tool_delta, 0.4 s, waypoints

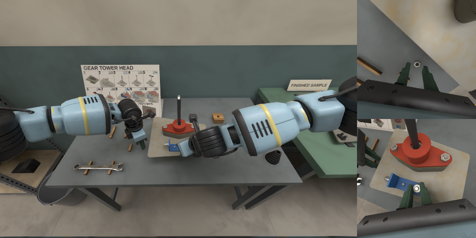R 26 473 311, -29 82 49, 87 2 50, 18. L -175 536 363, 1 100 1, 50 0 -87, 31. Base. Head 0 46. Camera 1338, 0 72 70, 100 0 0

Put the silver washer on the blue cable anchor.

R498500503500500500495 L499501502500500499500 B501500500
